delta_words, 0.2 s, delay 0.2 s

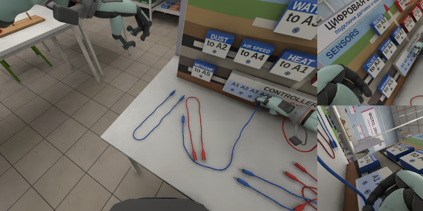R 392 435 329, -15 78 61, -67 -53 51, 0, tips 16 32 90, 16 45 91, 5 38 53. L -47 176 318, 29 96 4, -79 26 -56, 7, tips 15 -25 90, 15 -53 92, 6 -36 62. Base. Head 0 41. Camera 506, 0 80 60, 100 0 0

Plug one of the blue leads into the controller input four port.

R right 2 away 2 tipaway 0t500512494i502489493m500500500 L right 1 down 1 away 2 tipaway 0 open 1t500499500i500499500m500500500 B500500500 E501500
